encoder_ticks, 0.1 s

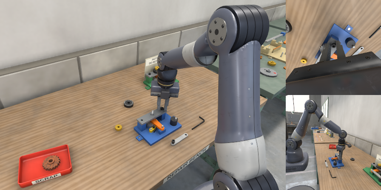R joints 17 34 88 0 58 -157, 490 -132 78, 0 0 -100, -64 -77 0, 19. Torso joints 484. Base. Camera 14 365 641, 63 -51 -59, -60 -80 5
2242,2439,3048,2045,2705,258,19,484,0,0,2048

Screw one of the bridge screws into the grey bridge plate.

2241,2438,3048,2046,2707,335,1,484,0,0,2048
